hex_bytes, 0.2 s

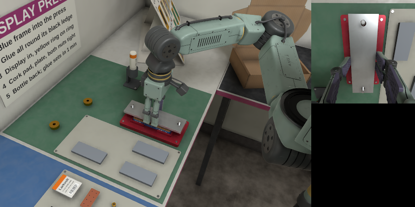R 39 608 594, 0 100 1, -40 0 -91, 56. Base. Camera 661, 4 69 72, 100 -6 0

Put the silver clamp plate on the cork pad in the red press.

8017FC8328008008009B2800800800
